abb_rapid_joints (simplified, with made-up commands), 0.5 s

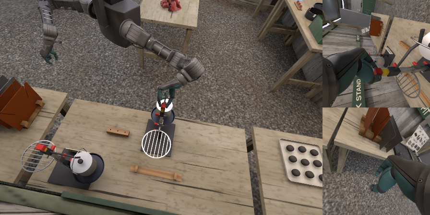R joints 84 63 -91 129 -125 79 -115, 463 -217 166, -12 -11 -99, 99 5 -12, 19, tips 15 23 124, 15 70 126, 6 43 74, -10 40 66. L joints -45 64 91 87 107 -90 -97, 320 722 398, 60 34 -72, -51 86 -2, 7, tips 15 -30 124, 16 -60 125, 7 -45 62, -10 -43 56. Torso joints 240. Base. Camera 686 970 1063, -44 -31 -84, -66 75 7
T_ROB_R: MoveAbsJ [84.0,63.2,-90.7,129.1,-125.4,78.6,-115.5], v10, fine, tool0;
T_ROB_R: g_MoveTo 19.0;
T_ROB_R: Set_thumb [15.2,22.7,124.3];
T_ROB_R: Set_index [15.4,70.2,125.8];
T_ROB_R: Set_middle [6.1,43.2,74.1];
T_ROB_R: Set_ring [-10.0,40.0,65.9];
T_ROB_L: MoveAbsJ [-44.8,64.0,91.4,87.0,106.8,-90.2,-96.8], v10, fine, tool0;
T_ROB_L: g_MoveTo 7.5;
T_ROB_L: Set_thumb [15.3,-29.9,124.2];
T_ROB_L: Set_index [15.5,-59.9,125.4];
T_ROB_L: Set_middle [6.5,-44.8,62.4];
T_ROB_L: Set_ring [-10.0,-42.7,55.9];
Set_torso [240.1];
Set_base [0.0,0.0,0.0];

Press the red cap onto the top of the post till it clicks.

T_ROB_R: g_MoveTo 18.9;
T_ROB_R: Set_thumb [15.0,22.8,124.3];
T_ROB_R: Set_index [15.2,69.9,125.8];
T_ROB_R: Set_middle [6.0,43.2,74.2];
T_ROB_R: Set_ring [-10.0,40.1,65.5];
T_ROB_L: MoveAbsJ [-44.5,62.9,90.1,87.6,106.7,-89.3,-97.5], v30, fine, tool0;
T_ROB_L: g_MoveTo 0.0;
T_ROB_L: Set_thumb [17.2,-48.0,118.7];
T_ROB_L: Set_index [18.9,-42.0,119.3];
T_ROB_L: Set_middle [6.5,-44.8,62.3];
